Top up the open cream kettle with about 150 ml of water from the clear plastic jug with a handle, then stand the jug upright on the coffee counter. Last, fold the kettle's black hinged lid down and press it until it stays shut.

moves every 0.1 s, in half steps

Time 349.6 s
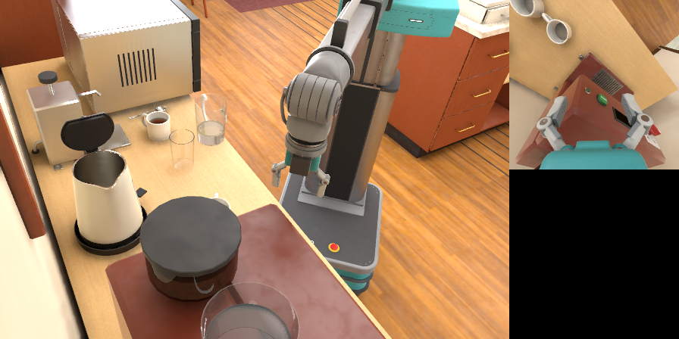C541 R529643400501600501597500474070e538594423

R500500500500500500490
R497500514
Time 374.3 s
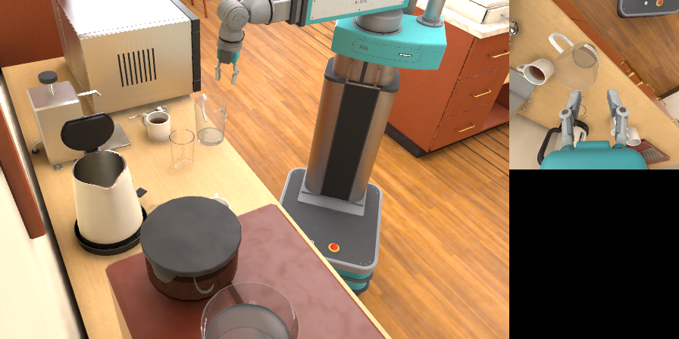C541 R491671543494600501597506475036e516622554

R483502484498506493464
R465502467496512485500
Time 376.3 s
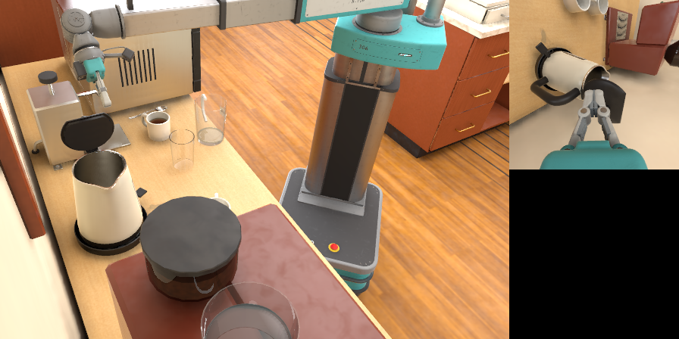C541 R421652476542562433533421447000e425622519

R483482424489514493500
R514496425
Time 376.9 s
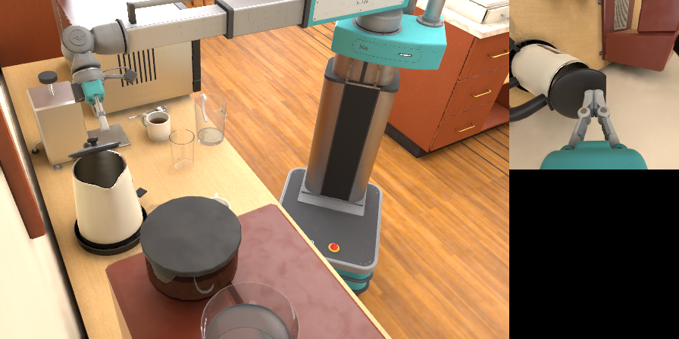C541 R428655454536569437534427440000e431622499

R525540457529500517500
R518538467529500517500
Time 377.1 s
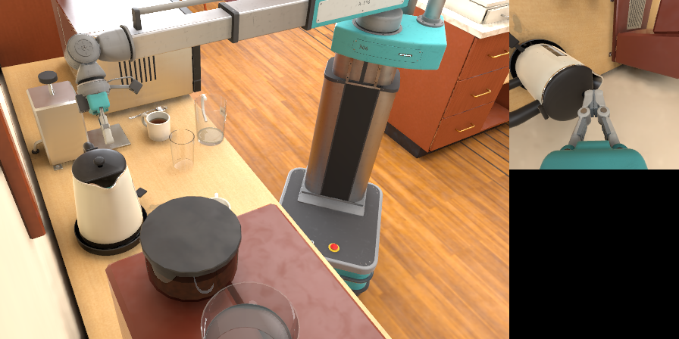C541 R430660450531577445538437433000e435622491

R513536479531500518500
R510534484531500518500
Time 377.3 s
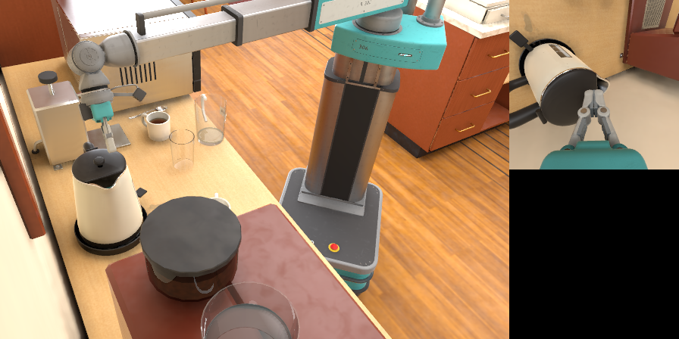C541 R432663448526585454542448426000e439622485

R507530487531500518500
R504526491531500518500
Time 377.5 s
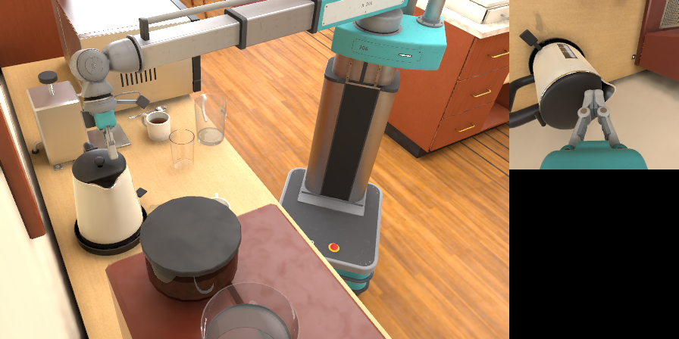C541 R432667446520591464545459421000e442622479

R504520493529500517500
R505514495525500514500
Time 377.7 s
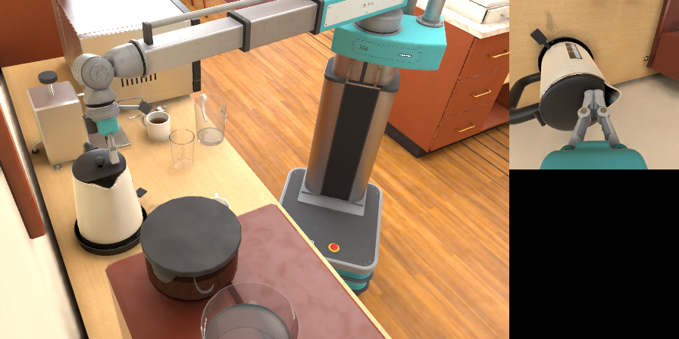C541 R433669445515595474547470417000e444622474

R503510497521500513500
R503508497519500513500
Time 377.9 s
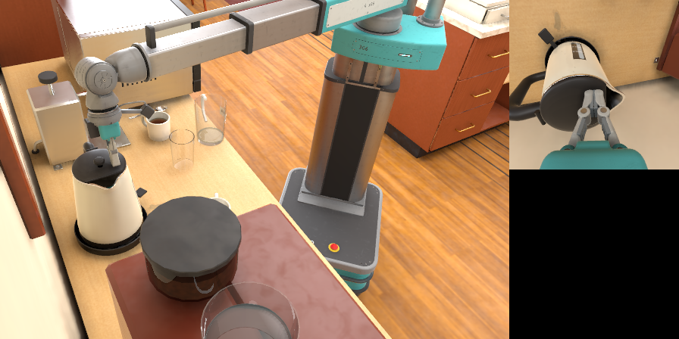C541 R433670445510598481548479415000e447622470

R500504498516500510500
R500502498511500505500
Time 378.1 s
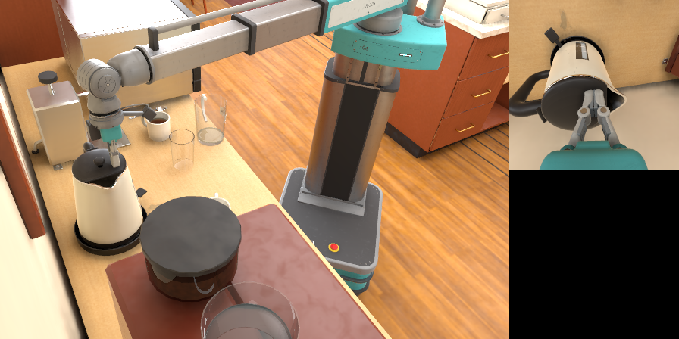C541 R433670445507599487549485414000e449622467

R500502498506500501500
hold
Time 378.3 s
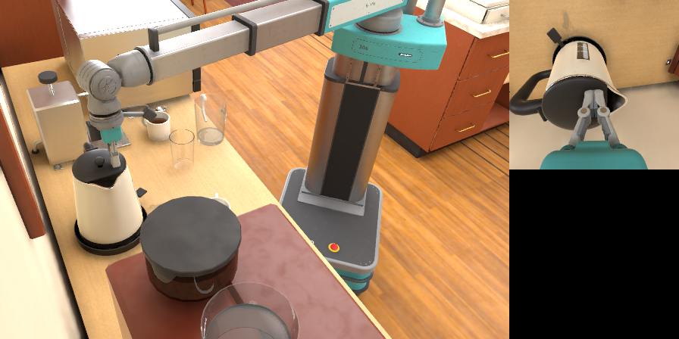C541 R433670445506599489549487414000e449622466

R500502500500500500500
hold
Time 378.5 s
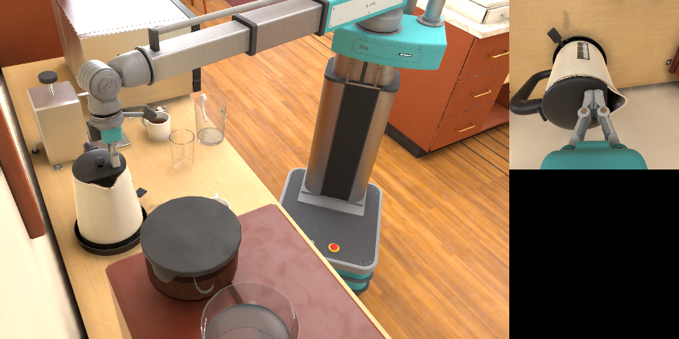C541 R433670445506599489549488414000e449622466

hold
R500504500
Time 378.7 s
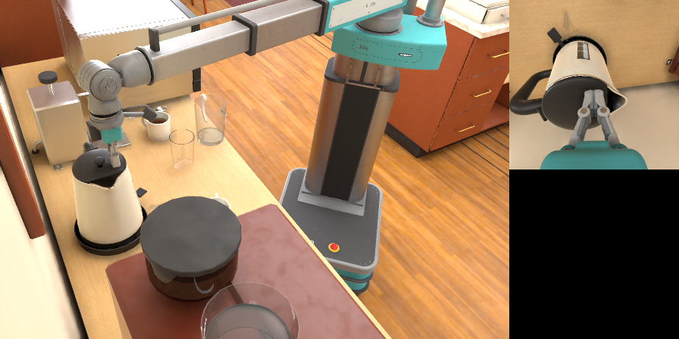C541 R433670445505599489549488414000e449622466

R500506500
hold
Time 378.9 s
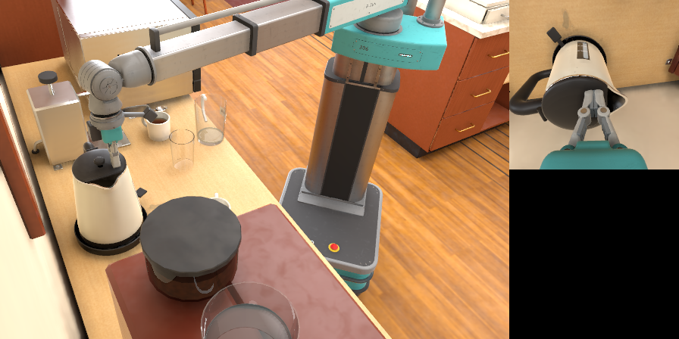C541 R433670445505599488549487414000e449622466

hold
hold
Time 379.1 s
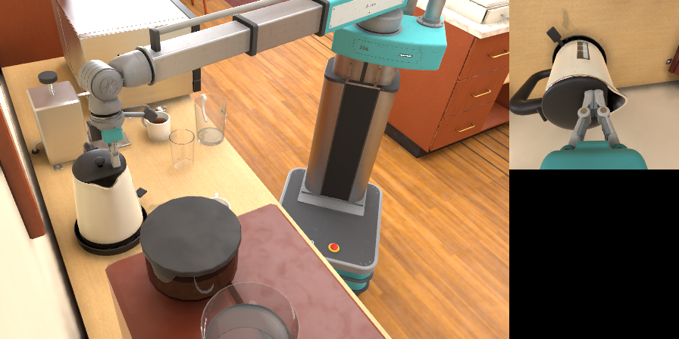C541 R433670445505599488549487414000e449622466

R498502500494500492500
R498500501484500488500
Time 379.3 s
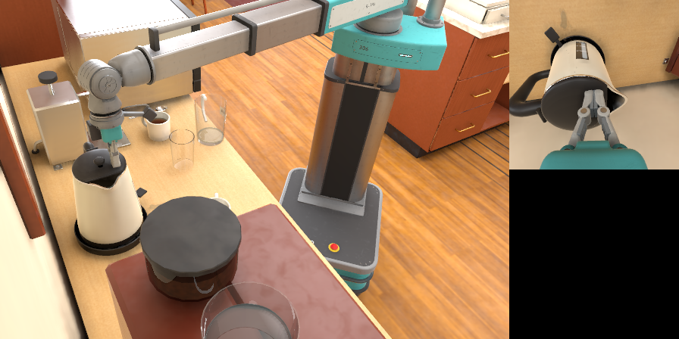C541 R433670445508598484549483414000e449622467

R498494501477500484500
R499486504471500483500
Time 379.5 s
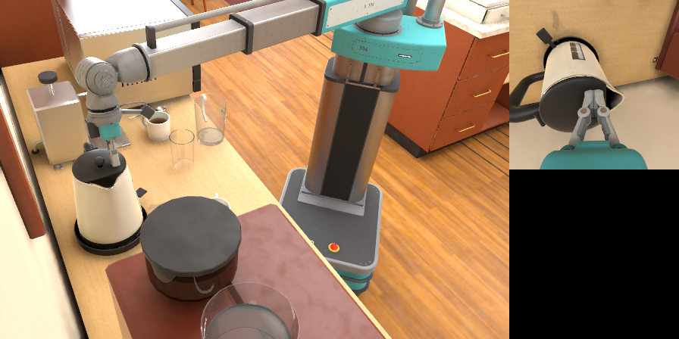C541 R433670445513596476547472416000e447623471

R502480507470500480500
R512474511470500480540
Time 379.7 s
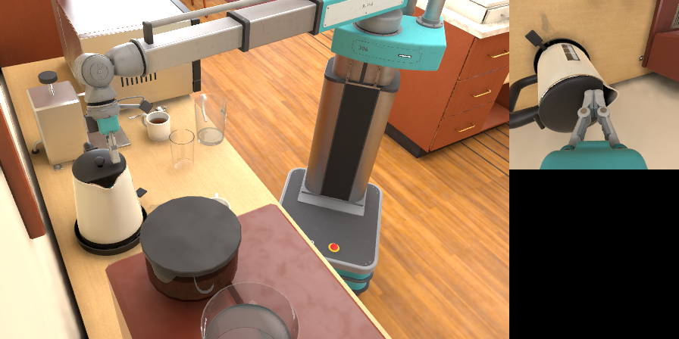C541 R433667446520592465545460420000e444623476

R534474523471500483540
R557474536473500485540
